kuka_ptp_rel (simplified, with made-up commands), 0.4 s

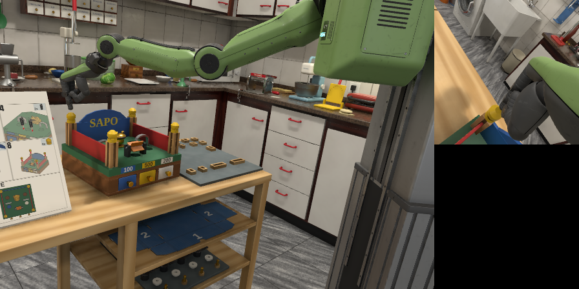R joints 54 10 43 -57 10, 760 -279 1001, 7 0 -100, 96 -27 7, 0, tips 21 44 80, 17 49 125, 6 44 75, -10 40 66. Torso joints 808. Base. Camera 375 741 1225, -6 -96 -28, -99 3 12

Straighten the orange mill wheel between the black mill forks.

PTP_REL {A1 0.10, A2 0.03, A3 0.39, A4 -0.50, A5 -0.02}
SET_index({index_x 0.7, index_y -4.1, index_z -0.7})
